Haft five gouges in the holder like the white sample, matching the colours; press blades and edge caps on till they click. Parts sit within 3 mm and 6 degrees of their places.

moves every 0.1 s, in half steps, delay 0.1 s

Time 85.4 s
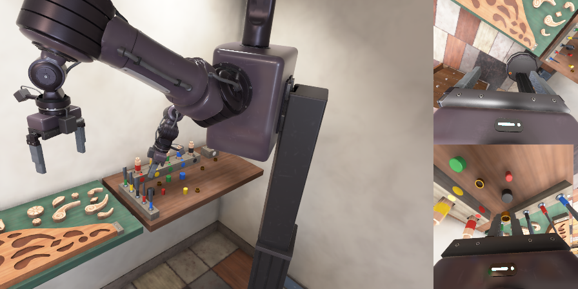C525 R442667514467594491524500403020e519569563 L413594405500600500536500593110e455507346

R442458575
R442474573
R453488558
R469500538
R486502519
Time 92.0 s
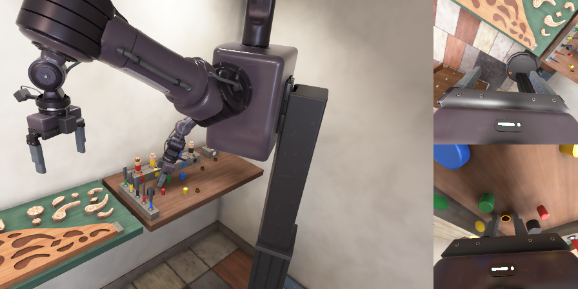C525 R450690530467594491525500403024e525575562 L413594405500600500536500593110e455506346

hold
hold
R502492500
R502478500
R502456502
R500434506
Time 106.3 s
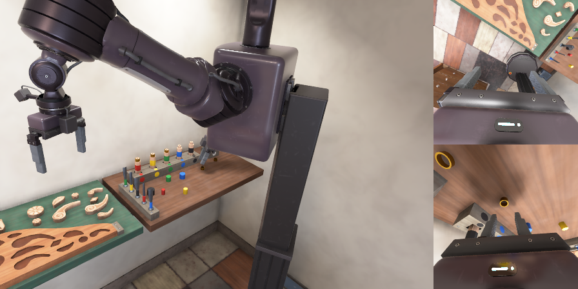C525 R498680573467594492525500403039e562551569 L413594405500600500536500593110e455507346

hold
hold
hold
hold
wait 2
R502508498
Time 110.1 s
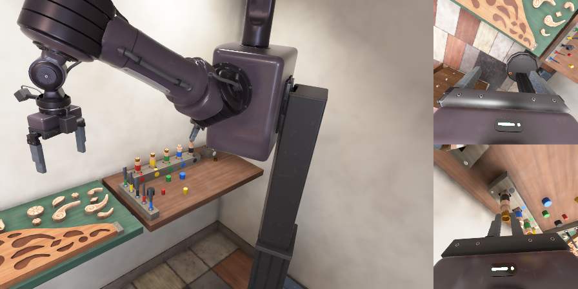C525 R481658592467594491525500403020e561549570 L413594405500600500536500593110e455507346

hold
hold
hold
R502498498
hold
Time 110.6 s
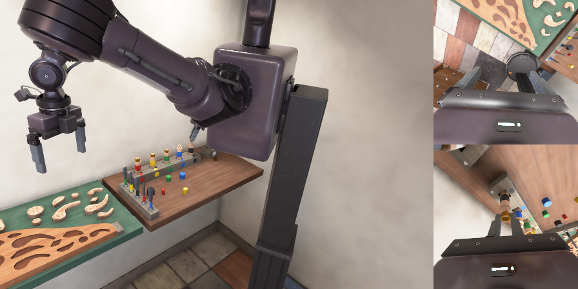C525 R482658591467594491525500403020e561549570 L413594405500600500536500593110e455507346

hold
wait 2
R500502498
R500506500
R502512498
R502514498
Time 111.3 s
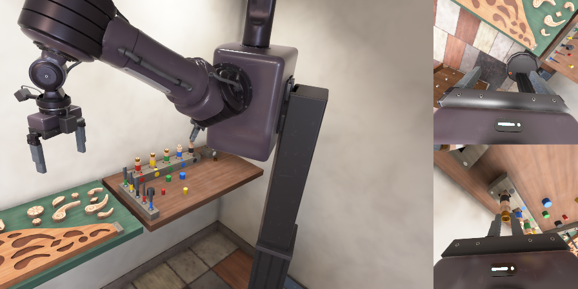C525 R482659592467594491525500403020e560549570 L413594405500600500536500593110e455507346

R502516498
R502516498e482504504
R500510498
hold
hold
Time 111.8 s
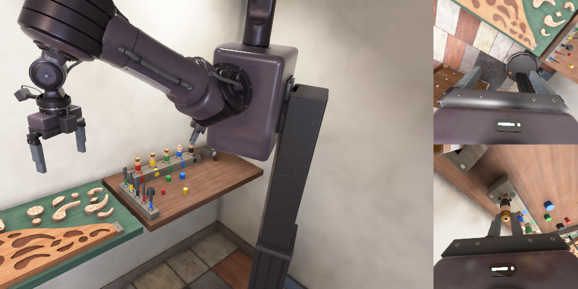C525 R482663592467594491525500403020e558550571 L413594405500600500536500593110e455506346

hold
hold
hold
R502498496
R500498496
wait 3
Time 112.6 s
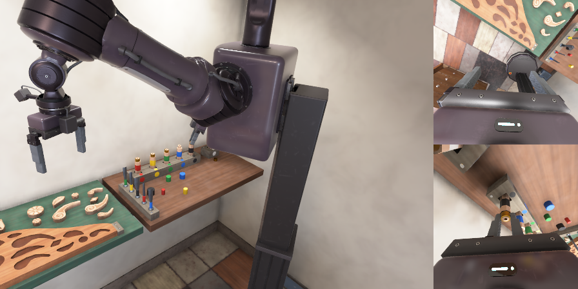C525 R482663592467594492525500403020e558550571 L413594405500600500536500593110e455506346

R502498498500500500519
hold
hold
hold
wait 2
R504490498
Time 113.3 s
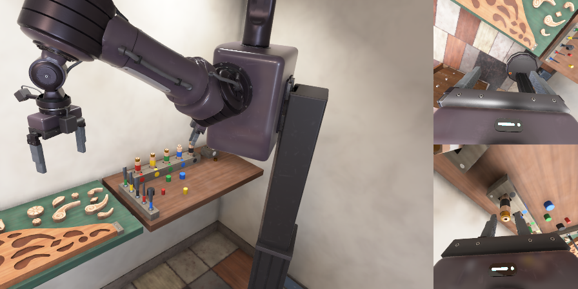C525 R482663592467594491525500403039e558550571 L413594405500600500536500593110e455506346

R508476499
R515468493500502500500
R520470482500508500500
R532484475500514500500
R552504472500520500500
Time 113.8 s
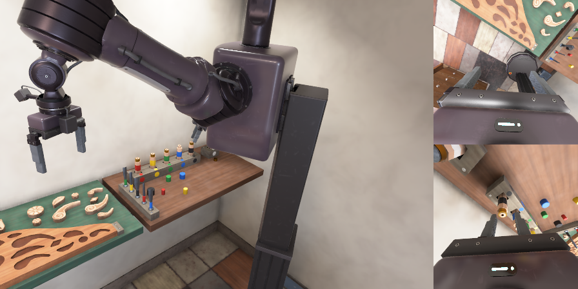C525 R485657590467594493521500402039e563547570 L413594405500600500536500593110e455506346

R570526482500526500500
R577544496500530500500
R577556512500532500500
R574560528500532500500
R565560538500530502500
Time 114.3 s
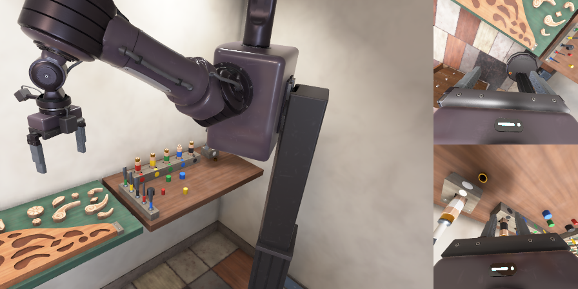C525 R504668589466594502494500400039e570543567 L413594405500600500536500593110e455506346

R556558547502528502500
R545546544502522500500
R530530531500516500500
R517516517500510500500
hold
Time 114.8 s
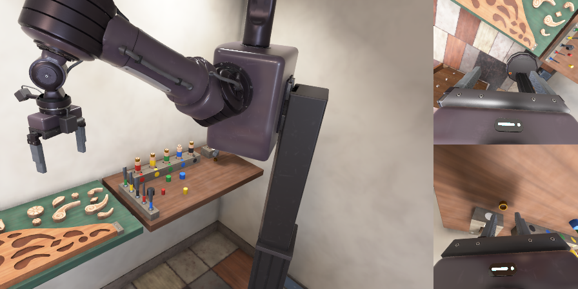C525 R516681600467594509473499404039e566548569 L413594405500600500536500593110e455506347

hold
hold
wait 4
R500508498
R500518500
R500526498
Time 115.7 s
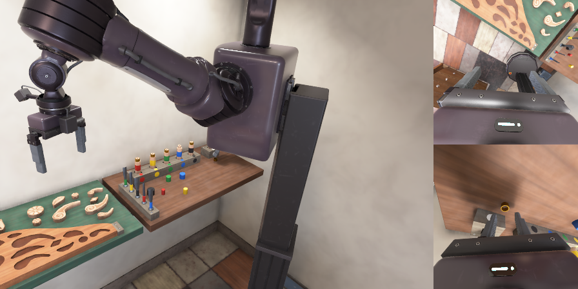C525 R516682600467594509473500404039e565549569 L413594405500600500536500593110e455506347

R500530498
R500528498
R502520498
R502510498
hold
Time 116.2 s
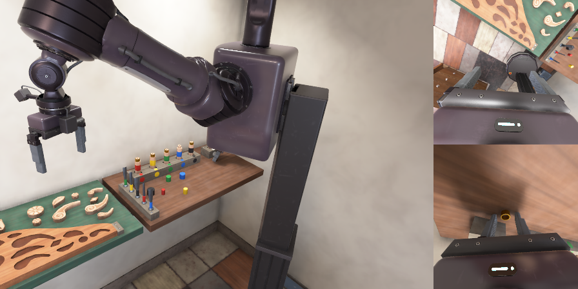C525 R516689600467594509473499404039e561555569 L413594405500600500536500593110e455506346

hold
R502498498502500500470
hold
hold
hold
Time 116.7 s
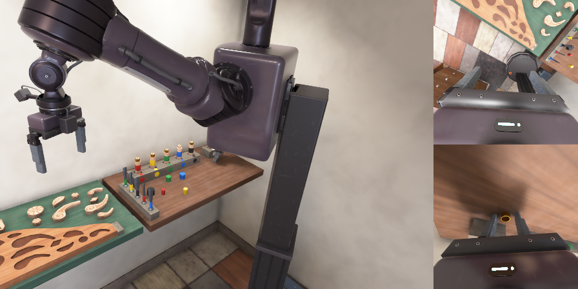C525 R516690600467594510473500404039e561556569 L413594405500600500536500593110e455506346

hold
hold
R500494498
R500482498
R500468494
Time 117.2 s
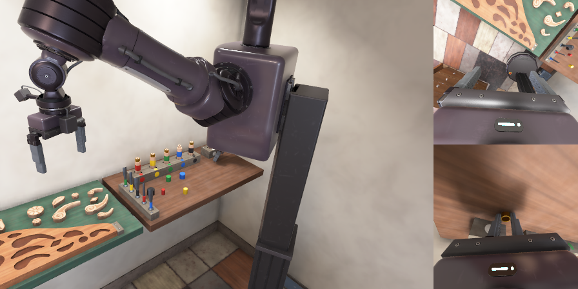C525 R516690600467594510473500404020e561555569 L413594405500600500536500593110e455506346

R494456481
R481446466
R463440457
R448438453
R436438454
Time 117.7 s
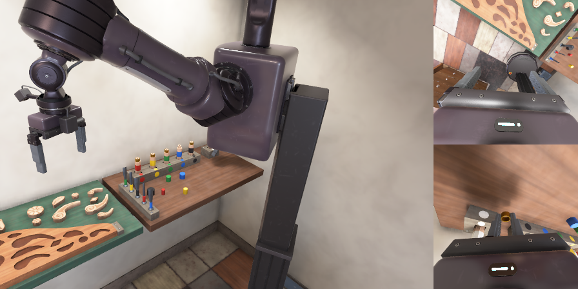C525 R512678594467594510472500404020e568546568 L413594405500600500536500593110e455506346

R431440458
R429444460
R427448462
R419454465
R414464471
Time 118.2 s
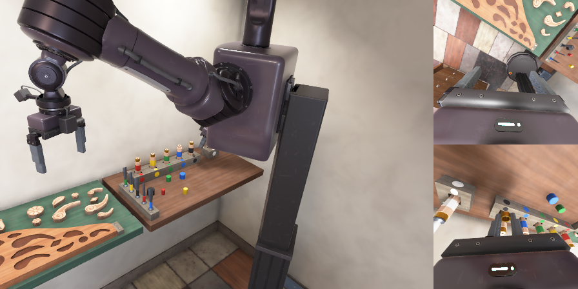C525 R493662583467594510473500404020e569543568 L413594405500600500536500593110e455506347

R412478477
R413490483
R433500488e443526509
R458504493e455514506
R482502495500500500500
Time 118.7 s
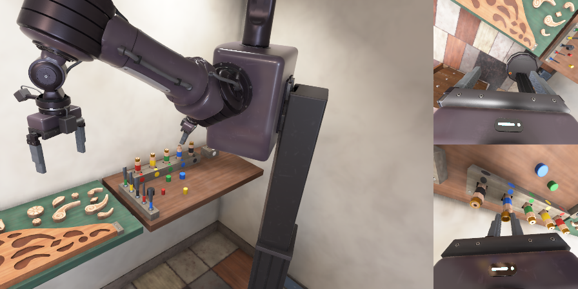C525 R470658578467594509473500404020e556551571 L413594405500600500536500593110e455506346

hold
R504498498
hold
hold
hold
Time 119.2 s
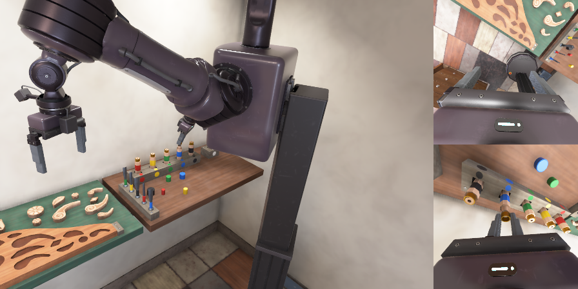C525 R467658578467594509473500404020e554551571 L413594405500600500536500593110e455507346

hold
hold
hold
hold
R500502498
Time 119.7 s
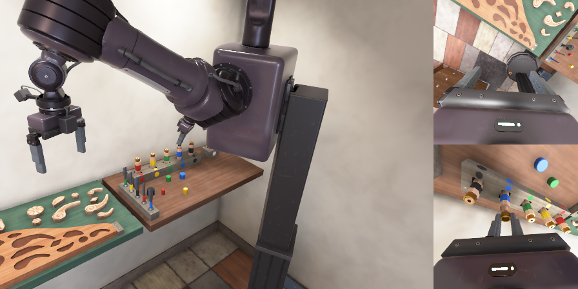C525 R467658578467594509473500404020e554551571 L413594405500600500536500593110e455507346

R500508500
R502514500
R502516498
R500516498
R500516498
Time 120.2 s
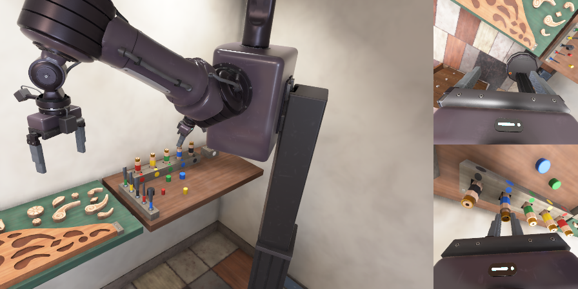C525 R467662578467594509473500404020e552552571 L413594405500600500536500593110e455507346

R502510498
R502502498
hold
hold
R502498498500500500520
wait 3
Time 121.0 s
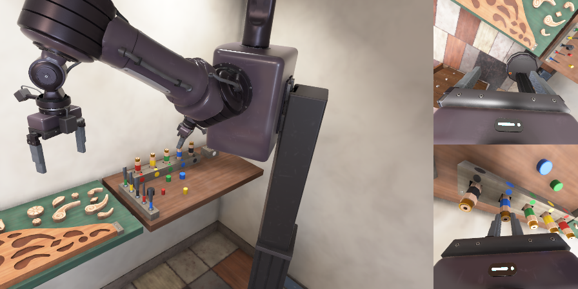C525 R467664578467594509473500404020e551553571 L413594405500600500536500593110e455507346

hold
hold
hold
hold
R504490498
R508478497
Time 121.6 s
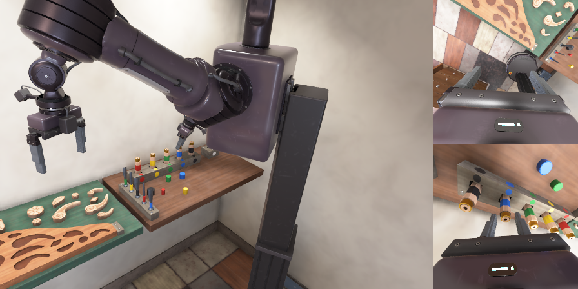C525 R467663578467594509473500404040e551553571 L413594405500600500536500593110e455507346

R509468489498506500500
R508468475496516500500
R506474456490532497500
R499484438486546497500
R490498425482554497487
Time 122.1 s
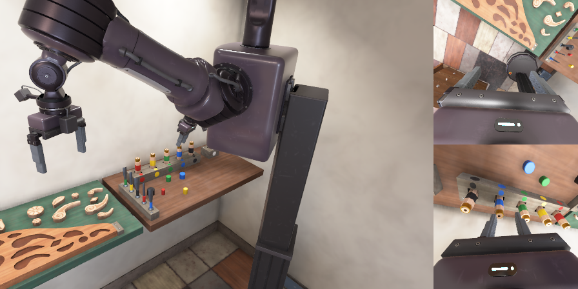C525 R469656571470595510456495410040e554551571 L413594405500600500536500593110e455507346

R487512417480558494500
R485518416482558495500
R487522417482558495500
R485522418480560496500
R481524418480560496500
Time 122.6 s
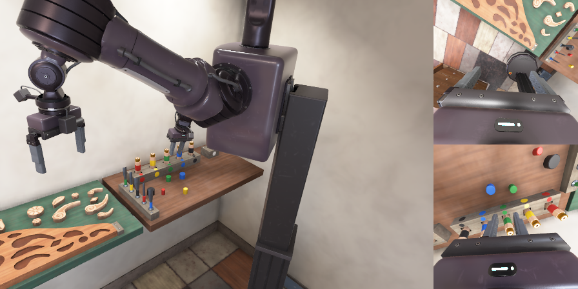C525 R465661548479598506416486448027e543558571 L413594405500600500536500593110e455507346

R477524420482560497500
R473524419482558495500e436538479
R467522419480558494500e436536475
R465520419480560496500
R463518419482560497500
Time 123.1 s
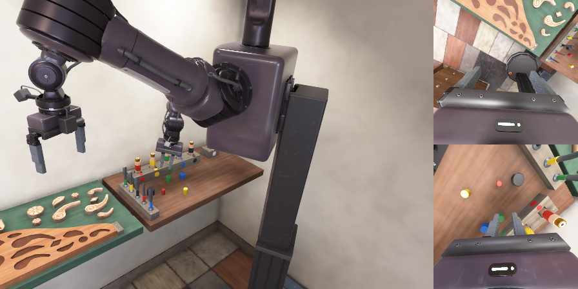C525 R457667526485599498401485504027e527568565 L413594405500600500536500593110e455507346

R457514416482558497500
R453510416482556497500
R447508417482552497500
R444506421484546497500
R446504429486540497500
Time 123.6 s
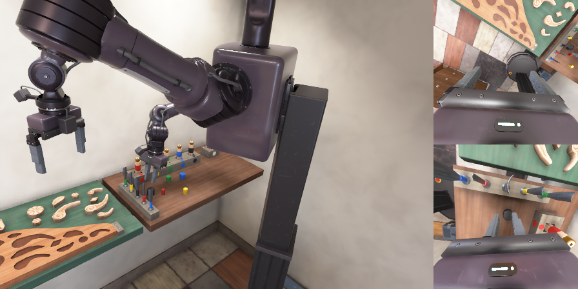C525 R443671503486598489417494555027e513580554 L413594405500600500536500593110e455507346

R454504444490532497500
R467502461494520500500
R484500479496510502500
R497498494498504502500
hold
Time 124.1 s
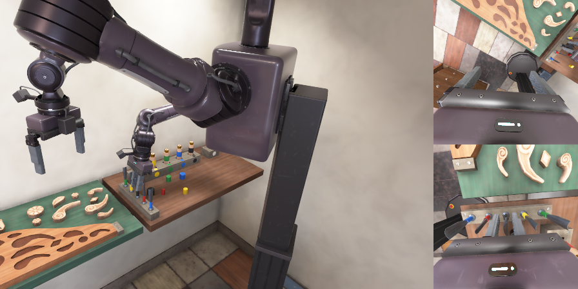C525 R434672492485598485430500572027e504585544 L413594404500600500536500593110e455507346

R502498502500500500500
hold
hold
hold
hold
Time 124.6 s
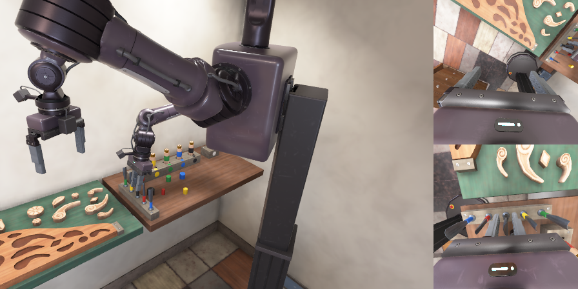C525 R433672492485598485430500572027e503585543 L413594405500600500536500593110e455507346

hold
hold
hold
R504500504
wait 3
R504506502
R506516502
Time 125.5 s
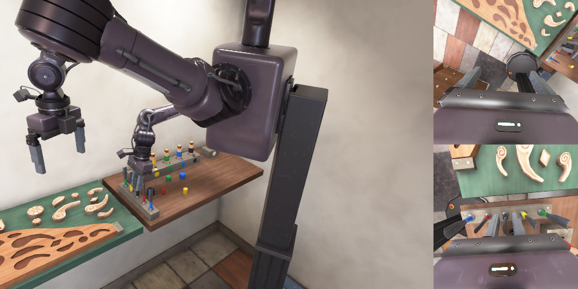C525 R434672492485598486430500572027e504585544 L413594405500600500536500593110e455507346

R506524502e496502496
R504526502
R502522502
R504518500
R504510500
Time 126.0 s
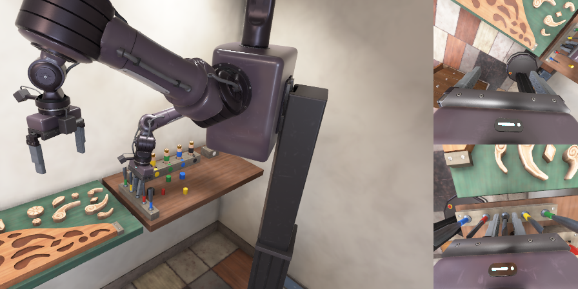C525 R434678493485598486430500572027e504586543 L413594405500600500536500593110e456507346

hold
hold
R502500500500500500473
hold
hold
hold
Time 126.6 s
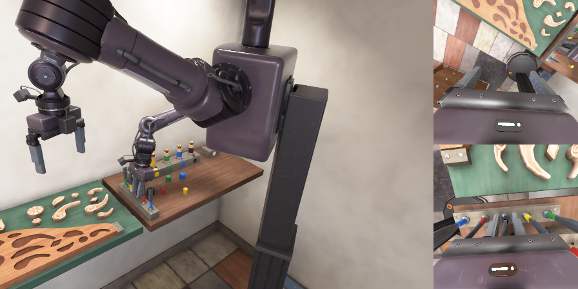C525 R434680493485598486430500572027e504587542 L413594405500600500536500593110e456507346

hold
hold
R502494502
R502482502
R502468500
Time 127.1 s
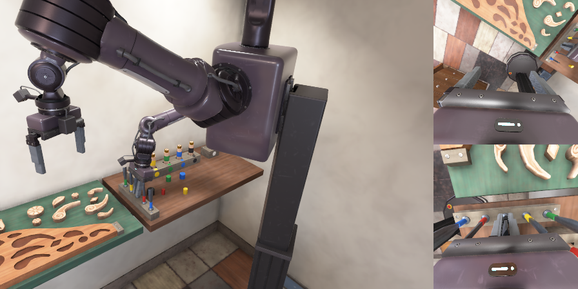C525 R434680493486598486430500572011e504587542 L413594405500600500536500593110e456507346

R502454500
R504446504
R511444515
R520448530
R531458557
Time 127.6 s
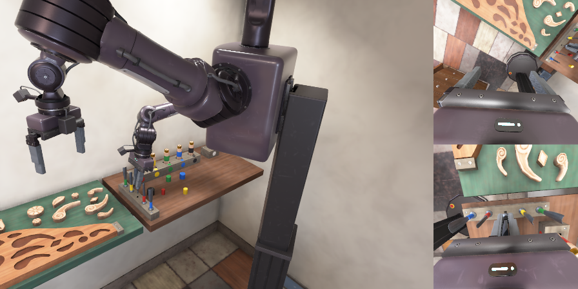C525 R435668494485598486430500572011e505584546 L413594405500600500536500593110e456507346

R544470578
R551478589
R550480593e562466549
R547480592e561462543
R545478590
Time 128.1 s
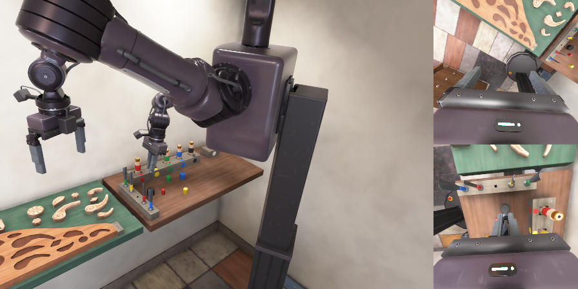C525 R446660514485598486430500572011e519576560 L413594405500600500536500593110e456507346

R547478590
R547480590
R547482590
R547482590
R547480592
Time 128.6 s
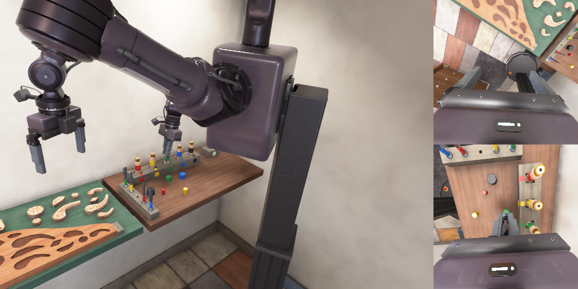C525 R458654539485598485430500572011e537566568 L413594405500600500536500593110e455506346

R547480592
R547482590
R547482590
R547484590
R545486590
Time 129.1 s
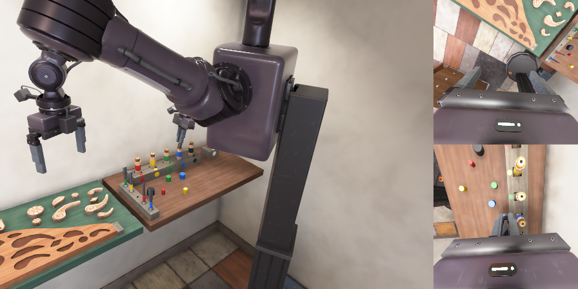C525 R470650565485598485430500572011e550557571 L413594405500600500536500593110e455506346

R543492590
R541496588
R531500565
R521502542
R510502519
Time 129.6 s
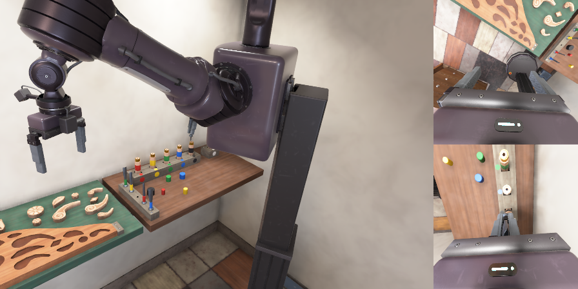C525 R481648589485598485430500572011e555553571 L413594405500600500536500593110e455506346

hold
hold
hold
hold
hold
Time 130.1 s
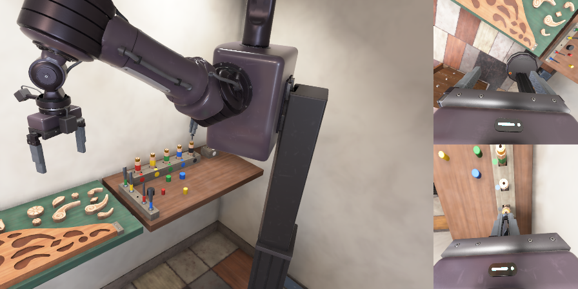C525 R482649591485598486430500572011e554553571 L413594405500600500536500593110e455506346

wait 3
R500498494
R501498492
hold
hold
R498500498
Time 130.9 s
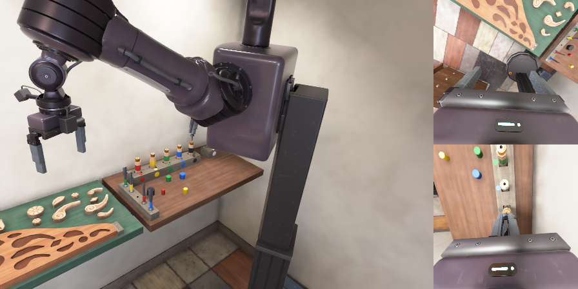C525 R482649591485598486430500572011e554553571 L413594405500600500536500593110e455506346

R496506496
R498512496
R500520496
R502524496
R502528498
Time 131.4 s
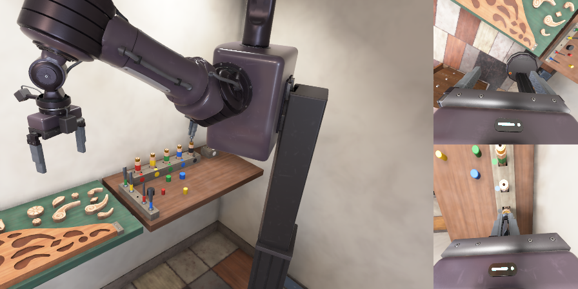C525 R481653590485598486430500571011e553555571 L413594405500600500536500593110e455506346

R502530498
R500528496
R502524496
R502526496e484508501
R502528496
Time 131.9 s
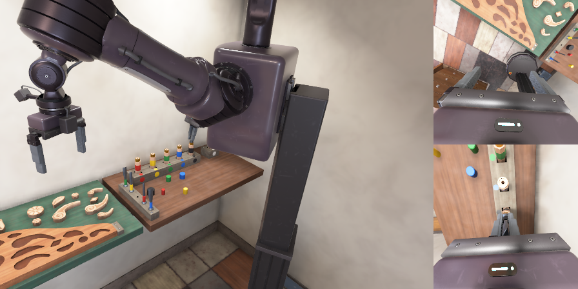C525 R481658591485598486430499572011e551558570 L413594405500600500536500593110e455506346

hold
hold
hold
R506512497
R506500497500500500520
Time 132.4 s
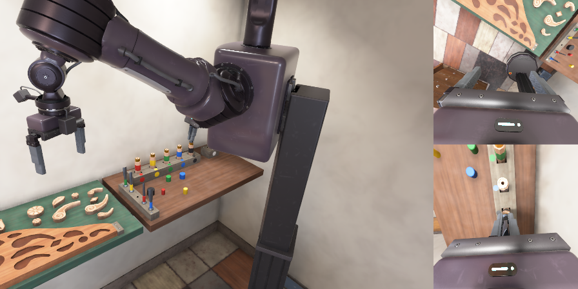C525 R481659590485598486430500572011e550557570 L413594404500600500536500593110e455506347

R504498496
hold
R504498496
hold
hold
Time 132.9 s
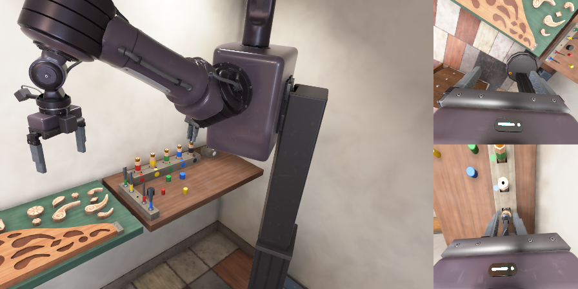C525 R481658590485598485430500572031e551557571 L413594405500600500536500593110e455507346

R502496498
R502484498
R498470496
R482472478
R463480459
